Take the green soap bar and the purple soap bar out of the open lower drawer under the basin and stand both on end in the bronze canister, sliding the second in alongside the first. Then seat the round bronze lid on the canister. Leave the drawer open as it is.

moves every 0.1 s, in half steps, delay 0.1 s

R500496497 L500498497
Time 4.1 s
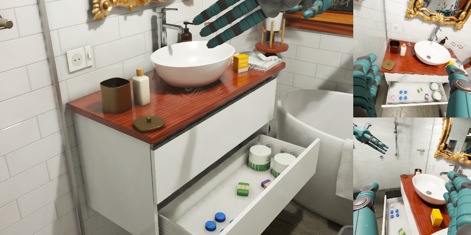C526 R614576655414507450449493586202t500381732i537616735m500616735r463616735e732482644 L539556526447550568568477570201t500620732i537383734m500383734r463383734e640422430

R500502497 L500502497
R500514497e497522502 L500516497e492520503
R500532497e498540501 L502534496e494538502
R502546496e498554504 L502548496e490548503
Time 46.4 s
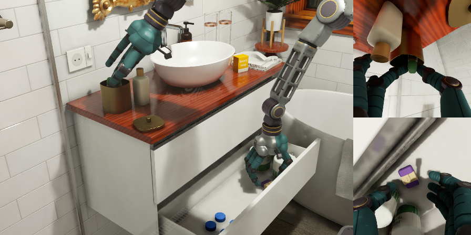C526 R600760619501600502401501489096t500437732i537561735m500561735r463561735e653576622 L442620578439579493507496400022t500527731i537375732m500477734r463376732e582504529

R506506498 Lm500499500
R506508498500498500500 Lt500502500m500499500
R506508498 Lt500502500m500498500
R505508496 Lt500503500i500495498m500496500r500495498
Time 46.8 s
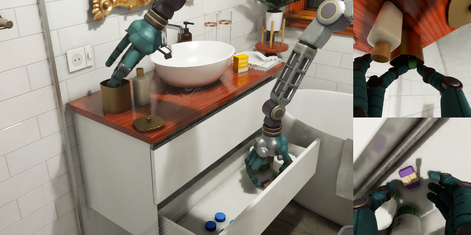C526 R601762619502600502401502488096t500437732i537561735m500561735r463561735e653577621 L442620578439579493507496400025t500529732i537375732m500476734r463376732e582504529

R503508498 Lt500504500i500479489m500493500r500480489
R502508499 Lt500504500i500478488r500473485
R503508500 Li500478486r500474484
R503508500 Li500480485r500480486
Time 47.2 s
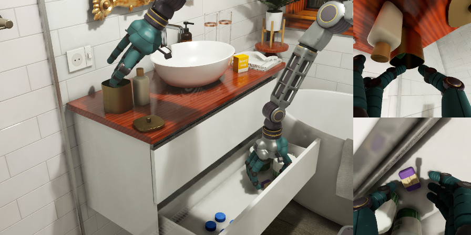C526 R601765619502600501401502488096t500437732i537561735m500561735r463561735e653580621 L442620578439579493507496400036t500533732i537356722m500469734r463353720e582504529

R502508499 Li500484488r500488490
R502508499 Li500490492r500493494
R502508499 Li500496496r500496496
R502508499
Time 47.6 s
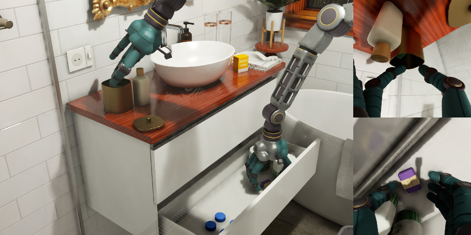C526 R601767619502600501401502488096t500437732i537561735m500561735r463561735e654582620 L442620578439579493507496400037t500534732i537337708m500468734r463338708e582504529

R500506500
R502506499 Li500499499
R502506499
hold
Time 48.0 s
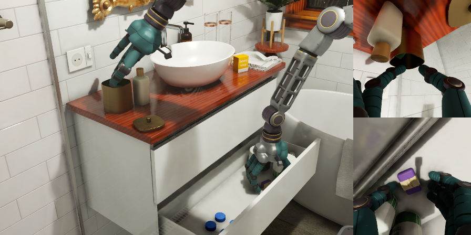C526 R601770619502600501401502488096t500437732i537561735m500561735r463561735e654585620 L442620578439579493507496400037t500534732i537337707m500468734r463336707e582504529

Li500499500
hold
hold
Rt500504500i500495500m500495500r500495500
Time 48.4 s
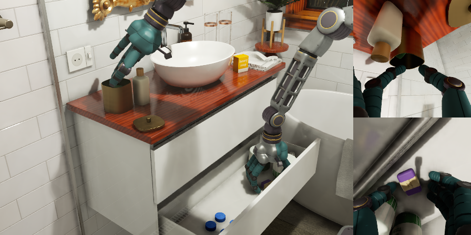C526 R601770619501600502401502488096t500437732i537561735m500561735r463561735e654585619 L442620578439579493507496400037t500534732i537335706m500468734r463336707e582504529

Rt500510500i500490500m500490500r500490500
Rt500512500i500488500m500488500r500488500
Rt500512500i500488500m500487500r500488500
Rt500512500i500487500m500487500r500488500
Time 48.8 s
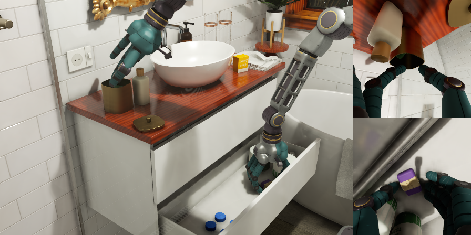C526 R601770619501600502401502488077t500446732i537551735m500551735r463550735e654585619 L442620578439579493507496400037t500534732i537336707m500468734r463336707e582504529

Rt500512500i500487500m500487500r500488500
Rt500513500i500487500m500487500r500487500
Rt500500499i500487500m500493500r500487500
Ri500487500m500500499r500487500
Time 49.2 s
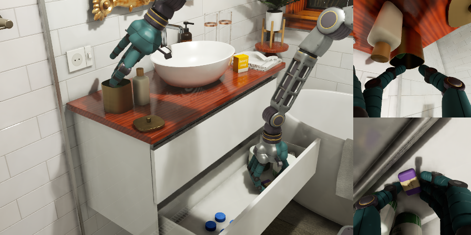C526 R601770619501600502401502488053t500457733i537535735m500539736r463535735e654585619 L442620578439579493507496400037t500534732i537336707m500468734r463336707e582504529

Rt500498499i500487499r500487499
Rt500501500i500493500m500497499r500493500
Rt500505499i500501499m500494499r500501499
Rt500510498i500500498m500493499r500502499
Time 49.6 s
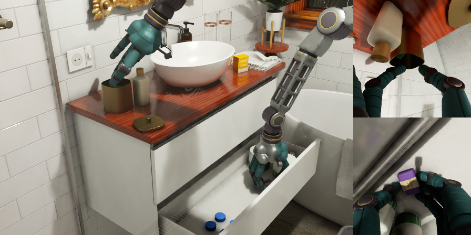C526 R601770619501600502401502488055t500454732i537524735m500537735r463522735e654585619 L442620578439579493507496400037t500534732i537336707m500468734r463336707e582504529

Rt500513497i500498498m500493499r500500499
Ri500496498m500493498r500498499
Ri500495499m500491498
Rm500490498
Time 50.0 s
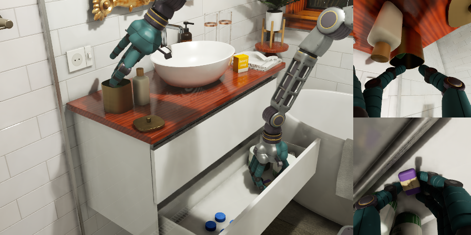C526 R601770619501600502401502488051t500458731i537525734m500537735r463523733e654585619 L442620578439579493507496400037t500534732i537336707m500468734r463336707e582504529

Rr500499500
hold
R502494499 L503492500t500505500m500495500
R502488499 L503482500t500507500m500493500
R502478499 L504468499
R502464499 L510456497500498500500
R502450499 L522446499502494496500
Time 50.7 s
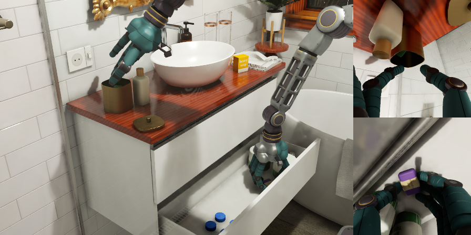C526 R601768619501600502401501488051t500458731i537525734m500537735r463522733e653583620 L442618578439579493507496400049t500540732i537336707m500463735r463336707e582503528

R499436498498500501500e509452521 L533438500505488494500
R496428495495504504500e517448530 L546442501506482491500
R495422494492508506500e524446535 L560452500508476487500
R493422490489512508500e536448541 L572462503510470483500
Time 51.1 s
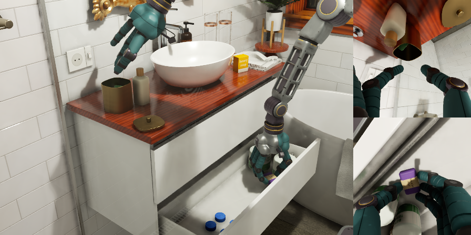C526 R601756618499600501401499489049t500458731i537526735m500536735r463522733e653570623 L448606578442581491514499401051t500541732i537336707m500462735r463336707e586495526

R489420488485516514500 L577468502510468480500
R488420484480520517500 L581474501510466480500
R488422484480522520500 L583478500510466480500
R487422482479522521500 L584482502510468480500
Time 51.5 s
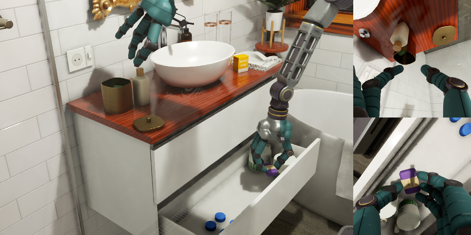C526 R598740615488599493401488501049t500458731i537526735m500536735r463522733e660555631 L463600578455588486536504407051t500541732i537336707m500462735r463336707e589489525

R488420481479522521500 L583488497510468480500
R488422481479522521500 L582494496511466479500
R487422480477522523500 L583500497511466479500
R486424478477522523500 L582504496510466477500
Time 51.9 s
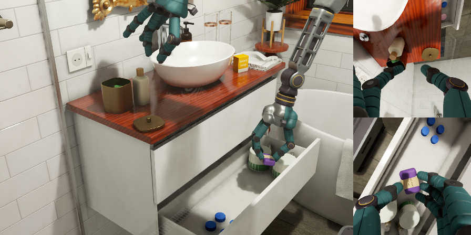C526 R595724612471594483406474520049t500458731i537526735m500536735r463522733e670543638 L481598578470594485558505419051t500541732i537336707m500462735r463336707e593483524

R486424478479522521500 L585506496510468477500
R485422474479522521500 L584506494511468479500
R487418472477522523500 L582508493511468479500
R485414471478522524500e589504538 L585506493511466479500
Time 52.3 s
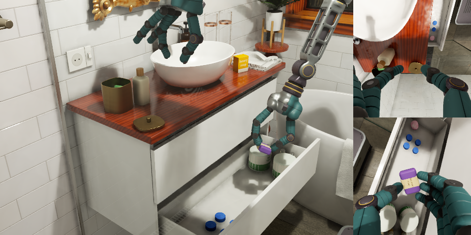C526 R591707608453585477416464540049t500458731i537526735m500536735r463522733e683535643 L499600577486598487576503435051t500541732i537336707m500462735r463336707e595478520

R483410470478522524500e571496527 L585506493511466479500
R480406467478520524500 L582506493511468479500
R479402469481522524500 L582506493513468478500e500486480
R480402467481522524500 L584508494513468478500
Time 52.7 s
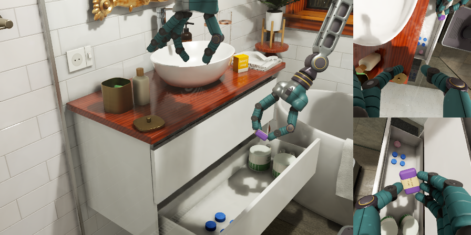C526 R587688603435572475430458558049t500458731i537526735m500536735r463522733e693529647 L517602577501600494589497455051t500541732i537336707m500462735r463336707e597472515

R477400467479522526500 L584508494511468479500
R478400471479522526500 L582506493511468479500
R477398470479522526500 L585506493511468479500
R474398469482522526500 L581508491513468480500
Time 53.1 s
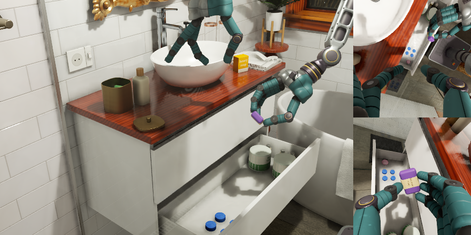C526 R582668597421558480449456574049t500458731i537526735m500536735r463522733e700524648 L535604576515599504596487477051t500541732i537336707m500462735r463336707e600466508

R477402473482522526500 L582512493513468480500
R478410474484520525500 L576518495513470480500
R481424479486516521500 L570528500510476483500
R485440484489512518500 L558536504508482487500
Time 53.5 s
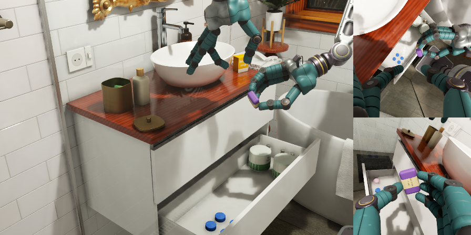C526 R577647592410542488470459586049t500458731i537526735m500535735r463522733e704523649 L552607576524596517597476498051t500541732i537336707m500462735r463336707e602460499

R489458488492508513500 L545540506506488491500
R494474492494504509500 L530536507504494495500
R496486495498502507500 L519530506
L512520503
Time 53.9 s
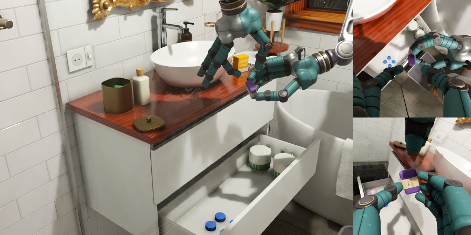C526 R574638590406534492479462590049t500458731i537526735m500535735r463522733e705524649 L562615577528593523595470506051t500541732i537336707m500462735r463336707e600461498

hold
L502498499
hold
hold
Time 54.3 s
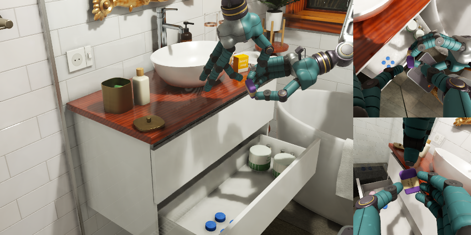C526 R574638589406532493480462590049t500458731i537526735m500535735r463522733e705526650 L563618578529593523595469506051t500541732i537336707m500462735r463336707e599462499

hold
hold
R500496497 L500496497
L500498497
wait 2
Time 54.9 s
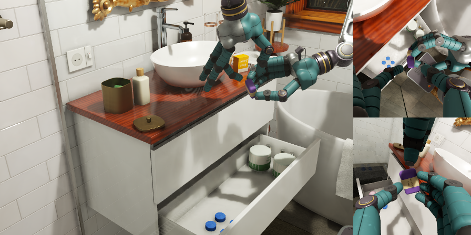C526 R574638589406532493480462590049t500458731i537526735m500535735r463522733e705526650 L563618578529593523595469506051t500541732i537336707m500462735r463336707e599462499

hold
L503502500
Ri500493498m500491497r500499500 L504510502497500500500
L505522504496500498500
L506532505495502496500
